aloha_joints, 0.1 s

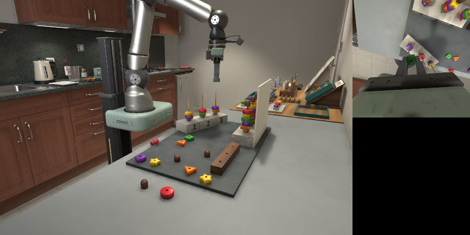R joints -27 6 -27 113 3 62 -21, 449 12 206, 0 0 -100, 34 -94 0, 22. Torso joints 502. Base. Camera 761 -892 314, -47 84 -28, 87 49 -2
[-0.473, 0.106, -0.471, 1.969, 0.051, 1.077, -0.362, 0.20, 0.502, 0.000, 0.000, 0.000]

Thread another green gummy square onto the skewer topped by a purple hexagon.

[-0.481, 0.106, -0.463, 1.963, 0.053, 1.083, -0.348, 0.18, 0.502, 0.000, 0.000, 0.000]
